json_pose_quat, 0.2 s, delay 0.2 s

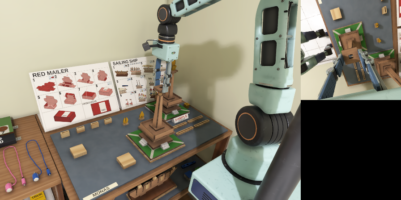R 459 -2 315, 0 0 -100, 100 0 0, 45. Base. Camera -141 525 674, 69 -55 -48, -59 -81 8
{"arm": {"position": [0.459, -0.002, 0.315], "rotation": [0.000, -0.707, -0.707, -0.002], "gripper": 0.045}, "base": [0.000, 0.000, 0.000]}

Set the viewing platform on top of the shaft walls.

{"arm": {"position": [0.458, -0.002, 0.305], "gripper": 0.042}}
